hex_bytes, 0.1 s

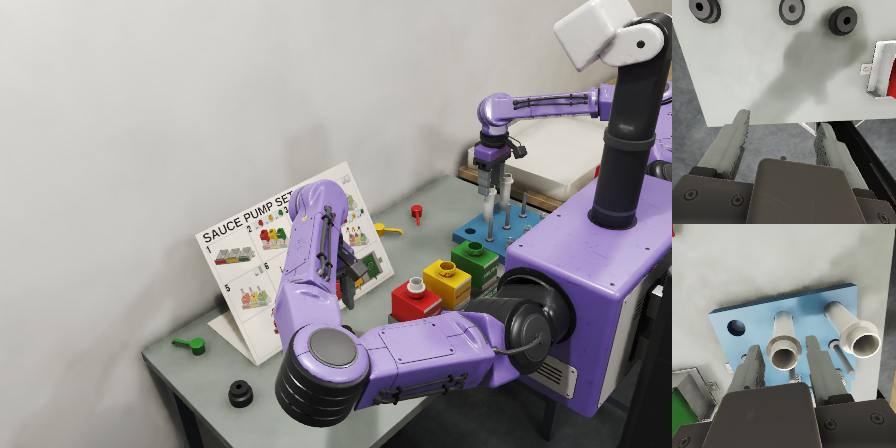R 346 803 1380, 0 100 0, 74 0 68, 44. L -60 705 820, 0 100 0, 87 0 48, 68. Base. Camera 925, -4 54 84, 100 7 0

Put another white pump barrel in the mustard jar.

800800800800800800C4B800800800800800800473800800800
